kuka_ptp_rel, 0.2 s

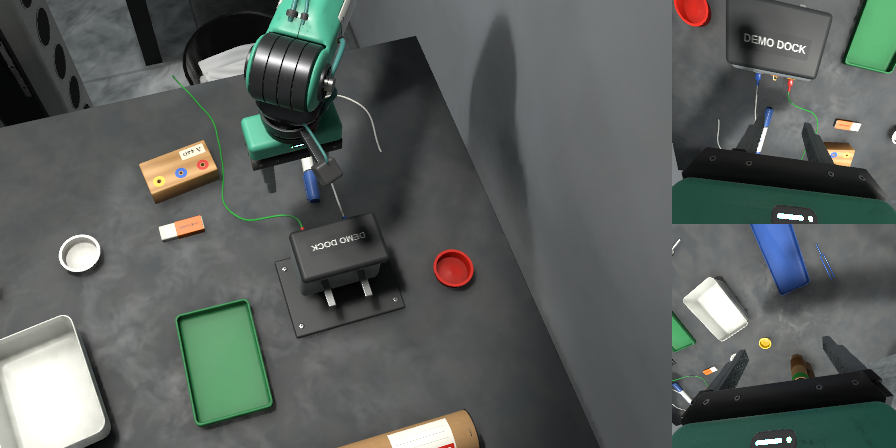R joints 96 18 -83 104 -82 97 -94, 501 8 1079, 0 0 -100, 0 -100 0, 110. L joints 106 112 -109 132 81 -89 35, 304 521 941, 3 2 -100, 24 -97 -1, 55. Torso joints 633. Camera 772 516 1765, -43 6 -90, 6 100 4

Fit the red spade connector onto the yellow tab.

L: PTP_REL {A1 0.11, A2 1.54, A3 2.48, A4 1.45, A5 1.53, A6 -2.03, A7 -0.28}
L: GRIP(60.2)
